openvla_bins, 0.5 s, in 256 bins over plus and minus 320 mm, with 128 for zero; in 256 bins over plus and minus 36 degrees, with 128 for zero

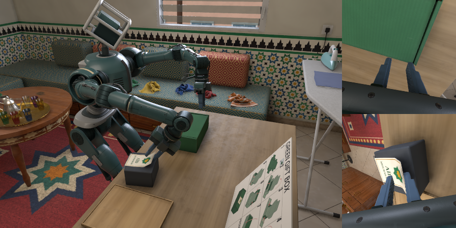R -77 162 1018, -58 66 48, 79 59 15, 22. L 154 -46 1302, 5 95 30, 34 -30 89, 31. Base. Camera 725, -2 -88 -47

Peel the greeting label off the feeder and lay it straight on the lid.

128 128 128 127 127 129 0 128 128 128 128 128 128 71 128 128 128
